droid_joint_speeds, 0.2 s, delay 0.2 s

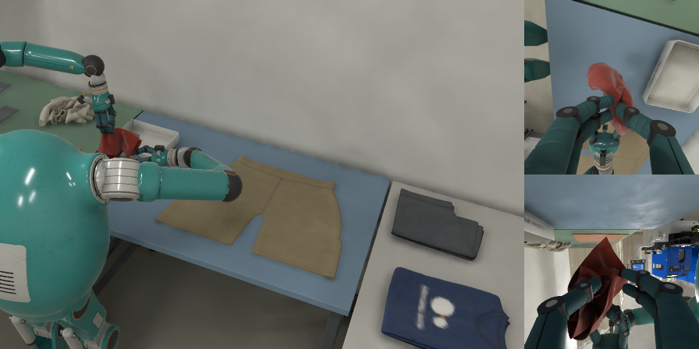R joints 54 60 -63 93 -19 48 -12, 437 -66 936, -6 98 -19, -100 -6 -1, 28, tips 0 -23 145, 12 22 147, -12 22 147. L joints 111 45 -87 97 -70 72 75, 446 7 1025, 0 -17 -99, 100 6 -1, 0, tips 0 12 145, 12 -5 145, -12 -4 146. Torso joints 478. Base. Camera -1027 -789 2093, 79 14 -60, 23 -97 9

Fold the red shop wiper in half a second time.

[0.01, 0.01, 0.00, 0.02, 0.00, -0.01, 0.01, 0.77, 0.000, 0.000, 0.000, 0.000, 0.000, 0.000, 0.000, 0.000, 0.000, 0.00, 0.00, 0.00, 0.00, 0.00, 0.00, 0.00, 1.00, 0.000, 0.000, 0.000, 0.000, 0.000, 0.000, 0.000, 0.000, 0.000, 0.000, 0.000, 0.000, 0.00]
